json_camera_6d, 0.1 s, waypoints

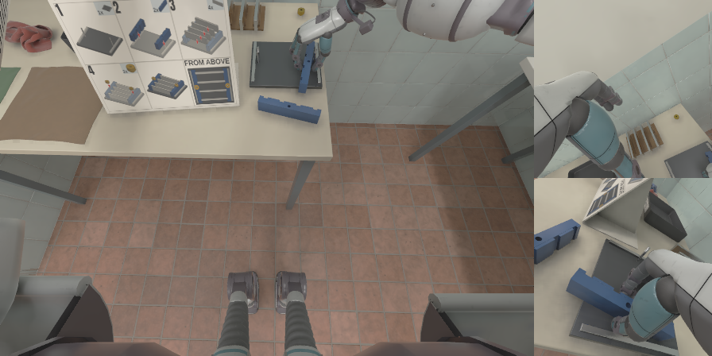R 137 -376 698, 0 37 93, -98 -19 8, 27, tips 22 35 153, 30 83 155, 6 83 155. L -1 -648 215, 0 36 93, 0 93 -36, 119, tips 22 14 152, 30 -130 154, 6 -130 154. Base. Head 0 69. Camera 554, 0 -36 -93
{"right": {"position": [0.137, -0.376, 0.698], "rotation": [-0.205, 0.911, -0.358, -0.979, -0.190, 0.077], "gripper": 0.027, "thumb": [0.022, 0.035, 0.153], "index": [0.030, 0.083, 0.155], "middle": [0.006, 0.083, 0.155]}, "left": {"position": [-0.001, -0.648, 0.215], "rotation": [1.000, 0.000, 0.000, 0.000, 0.933, -0.360], "gripper": 0.119, "thumb": [0.022, 0.014, 0.152], "index": [0.030, -0.130, 0.154], "middle": [0.006, -0.130, 0.154]}, "base": [0.000, 0.000, 0.000], "head": [-0.001, 1.200]}

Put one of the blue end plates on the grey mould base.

{"right": {"position": [0.136, -0.376, 0.698], "rotation": [-0.205, 0.911, -0.358, -0.979, -0.190, 0.077], "gripper": 0.023, "thumb": [0.022, 0.038, 0.153], "index": [0.030, 0.080, 0.155], "middle": [0.006, 0.079, 0.155]}, "left": {"position": [-0.001, -0.649, 0.215], "rotation": [1.000, -0.001, -0.001, 0.001, 0.932, -0.363], "gripper": 0.119, "thumb": [0.022, 0.014, 0.152], "index": [0.030, -0.130, 0.154], "middle": [0.006, -0.130, 0.154]}, "base": [0.000, 0.000, 0.000], "head": [-0.001, 1.194]}
